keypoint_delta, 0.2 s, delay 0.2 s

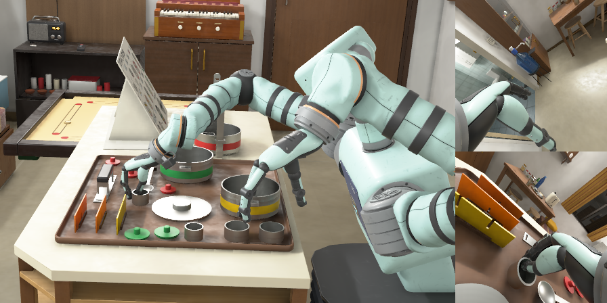R -197 616 1445, -9 100 2, -97 -9 22, 0, tips 13 34 105, 20 45 105, 5 45 106. L 82 373 853, 0 100 0, 86 0 52, 81, tips 13 10 103, 18 -89 104, 3 -90 105. Base. Camera 640, 2 33 95, 100 -5 0

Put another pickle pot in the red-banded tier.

R502466503505500499497499501t502515493i498494497m499493496 L500500500 B500500500
